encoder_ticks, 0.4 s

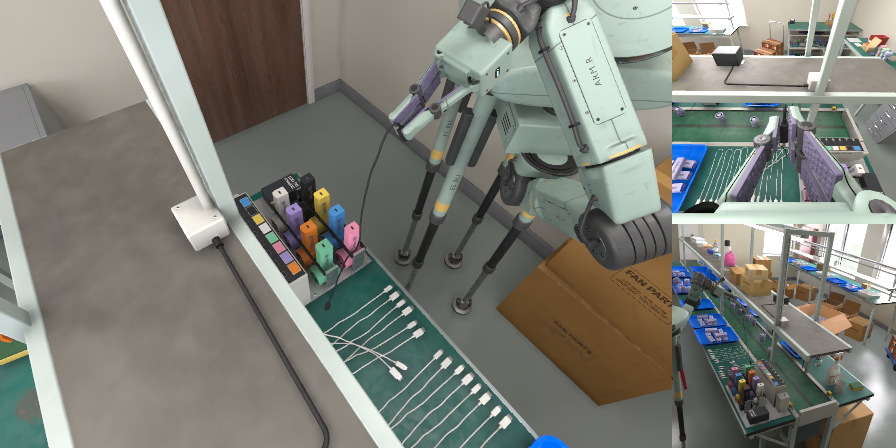R joints 2 122 30 106 99 111 -62, 428 -361 610, 57 -66 -49, -76 -65 0, 10. Torso joints 616. Base. Camera 831 -431 928, -57 -4 -82, -8 100 0
2070,3442,2391,3248,3171,3312,1342,10,616,0,0,2048

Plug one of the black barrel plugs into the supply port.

1970,3451,2340,3359,3087,3282,1263,0,616,0,0,2048
